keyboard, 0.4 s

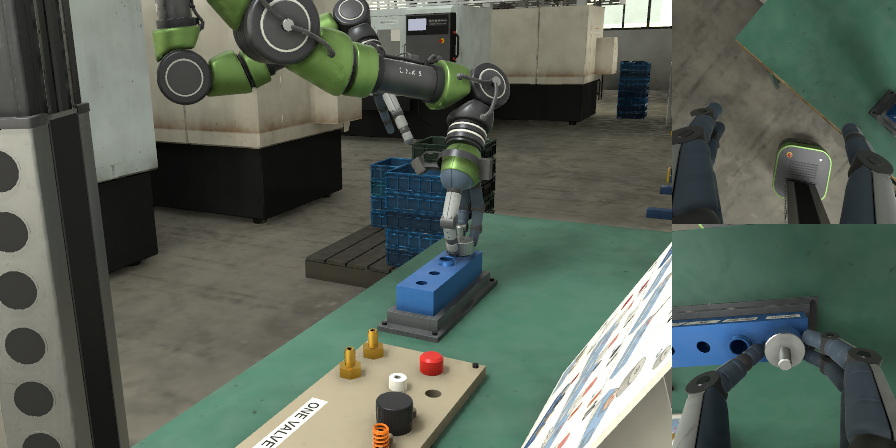R 186 312 1031, 0 100 1, 49 0 87, 41, tips 0 -29 145, 12 28 147, -12 29 147. L 122 178 1344, 37 93 7, 9 4 -100, 126, tips 0 75 145, 12 -74 147, -12 -74 147. Base. Camera 397, -1 26 97, 100 3 0

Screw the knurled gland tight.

R> d1 w1 q48 z4 middle 0 1 0
